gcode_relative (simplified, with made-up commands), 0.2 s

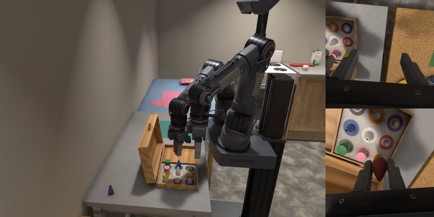R 340 294 174, 0 -1 -100, -46 89 -1, 24. L 259 441 281, -1 0 -100, 0 100 0, 70. Base. Camera 311 1249 783, 9 -92 -38, -99 -10 0

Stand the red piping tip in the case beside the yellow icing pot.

T1 G91 G1 X-3.3 Y12.2 Z-51.4 A-0.1 B0.1 C1.3 S18.7
